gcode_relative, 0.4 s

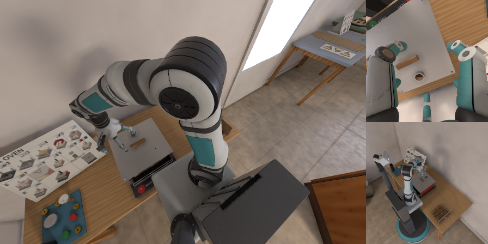R 409 282 280, -1 1 -100, 98 19 -1, 135, tips 0 -76 147, 71 -23 147, 44 61 147, -44 61 147, -71 -23 147. Base. Camera 1 150 845, 48 -30 -83, -53 -85 0

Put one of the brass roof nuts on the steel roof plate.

G91 G1 X25.6 Y96.7 Z-22.9 A-0.3 B0.0 C16.8 S108.3
M100 (thumb) 0.0 9.6 0.1
M100 (index) -13.2 4.6 0.0
M100 (middle) -7.1 -10.7 0.0
M100 (ring) 7.1 -10.0 0.0
M100 (little) 12.1 3.8 0.0
